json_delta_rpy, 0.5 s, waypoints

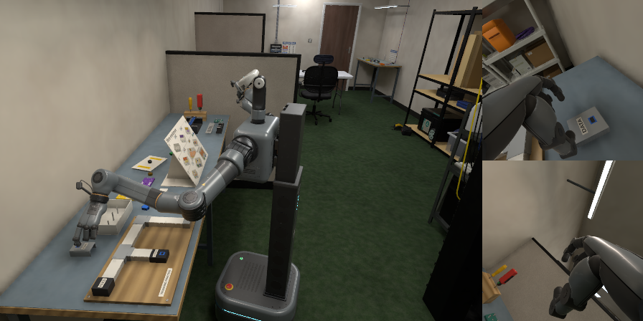R 371 -652 1194, 50 -72 -48, 48 -23 85, 31, tips 17 14 108, 27 79 110, 6 44 75, -13 40 67. L 520 627 895, 19 9 -98, 34 -94 -2, 38, tips 17 -9 115, 27 -83 116, 6 -44 75, -13 -41 67. Base. Camera -262 1305 1626, 26 -87 -42, -96 -29 2

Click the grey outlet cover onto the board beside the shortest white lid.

{"right": {"position": {"x": -0.8, "y": -0.1, "z": -0.1}, "thumb": {"thumb_x": -0.1, "thumb_y": -0.1, "thumb_z": 0.0}, "index": {"index_x": 0.4, "index_y": 0.5, "index_z": 0.1}, "middle": {"middle_x": 0.0, "middle_y": 0.2, "middle_z": -0.2}, "ring": {"ring_x": -0.1, "ring_y": -0.1, "ring_z": -0.2}}, "left": {"position": {"x": 19.5, "y": 0.1, "z": -19.6}, "rotation": {"roll": -1.4, "pitch": -0.3, "yaw": 11.5}, "thumb": {"thumb_x": -0.1, "thumb_y": 0.5, "thumb_z": -0.2}, "index": {"index_x": 0.2, "index_y": 0.1, "index_z": 0.0}, "middle": {"middle_x": 0.0, "middle_y": 0.0, "middle_z": 0.1}, "ring": {"ring_x": 0.0, "ring_y": 0.0, "ring_z": 0.1}}, "base": {"forward": 0.1, "left": 0.0, "turn_left": 0.0}}
